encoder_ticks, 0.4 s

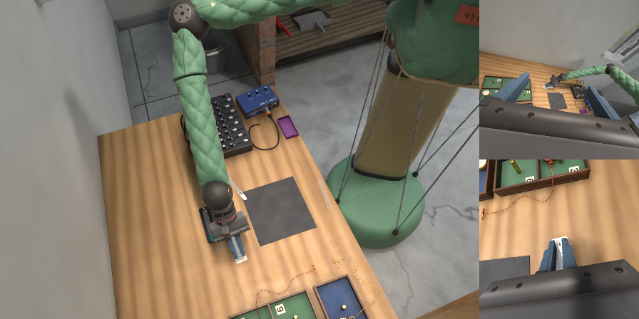R joints 56 74 -94 97 -87 19 -25, 706 -514 851, 49 38 -79, 61 -79 0, 12. L joints 85 45 -74 111 -57 37 -16, 738 -25 1432, 7 -94 -32, -94 -17 29, 110. Torso joints 863. Camera 1013 -342 1896, -51 -21 -83, -27 96 -8
2688,2893,983,3157,1053,2259,1762,12,3016,2563,1211,3313,1405,2473,1868,110,863

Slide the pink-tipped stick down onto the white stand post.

2687,2893,983,3158,1048,2254,1764,26,3016,2563,1211,3313,1405,2474,1867,110,863
